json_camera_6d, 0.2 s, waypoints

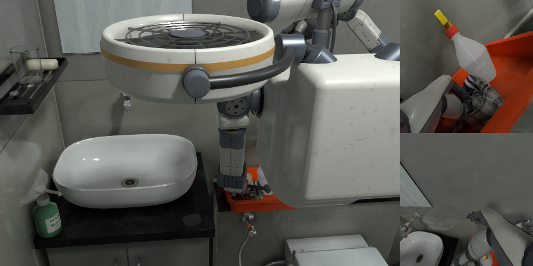R 265 -290 1251, -74 63 22, -7 -40 91, 96, tips 15 -12 123, 21 106 124, 4 106 125, -13 107 122, -28 104 102. L 182 240 1541, 7 69 72, -22 72 -66, 0, tips 15 -38 125, 21 -51 126, 5 -50 126, -12 -47 122, -28 -49 109. Camera 1544, 0 -89 -46
{"right": {"position": [0.265, -0.290, 1.251], "rotation": [-0.666, -0.663, -0.341, -0.070, -0.400, 0.914], "gripper": 0.096, "thumb": [0.015, -0.012, 0.123], "index": [0.021, 0.106, 0.124], "middle": [0.004, 0.106, 0.125], "ring": [-0.013, 0.107, 0.122], "little": [-0.028, 0.104, 0.102]}, "left": {"position": [0.182, 0.240, 1.541], "rotation": [0.974, 0.112, -0.198, -0.218, 0.715, -0.664], "gripper": 0.000, "thumb": [0.015, -0.038, 0.125], "index": [0.021, -0.051, 0.126], "middle": [0.005, -0.050, 0.126], "ring": [-0.012, -0.047, 0.122], "little": [-0.028, -0.049, 0.109]}}

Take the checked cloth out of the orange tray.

{"right": {"position": [0.265, -0.290, 1.251], "rotation": [-0.666, -0.663, -0.341, -0.070, -0.400, 0.914], "gripper": 0.096, "thumb": [0.015, -0.012, 0.123], "index": [0.021, 0.106, 0.124], "middle": [0.004, 0.106, 0.125], "ring": [-0.013, 0.107, 0.122], "little": [-0.028, 0.104, 0.102]}, "left": {"position": [0.182, 0.240, 1.541], "rotation": [0.974, 0.112, -0.198, -0.217, 0.715, -0.665], "gripper": 0.000, "thumb": [0.019, -0.072, 0.108], "index": [0.019, -0.031, 0.117], "middle": [0.005, -0.040, 0.121], "ring": [-0.012, -0.048, 0.122], "little": [-0.028, -0.049, 0.109]}}
